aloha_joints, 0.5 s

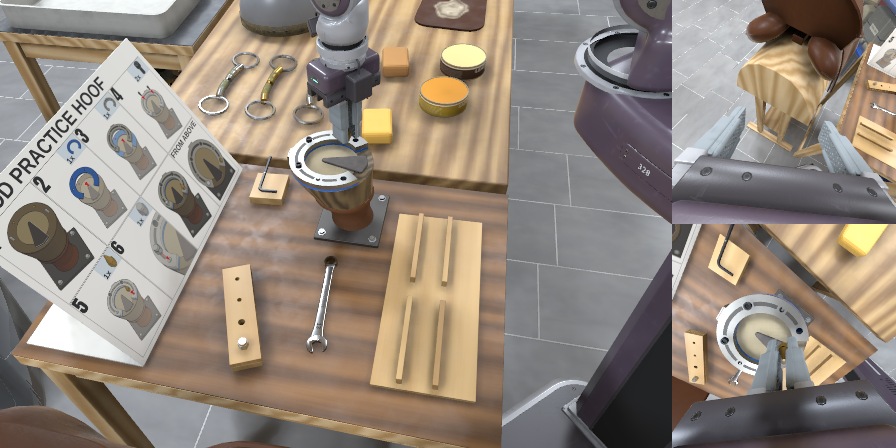R joints 57 27 40 94 2 19 -154, 256 -484 173, 1 1 -100, -100 -9 -1, 12. L joints 28 -9 55 131 128 46 4, 358 201 298, 69 -28 -67, -37 -93 0, 94. Torso joints 868. Base. Camera 590 100 699, -31 -60 -74, -86 51 -5
[0.488, -0.164, 0.958, 2.290, 2.227, 0.804, 0.063, 1.00, 0.992, 0.478, 0.695, 1.636, 0.034, 0.335, -2.688, 0.12, 0.868, 0.000, 0.000, 0.000]

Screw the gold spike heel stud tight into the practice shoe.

[0.488, -0.165, 0.958, 2.290, 2.228, 0.804, 0.062, 1.00, 1.053, 0.479, 0.697, 1.637, 0.010, 0.338, -2.866, 0.00, 0.868, 0.000, 0.000, 0.000]
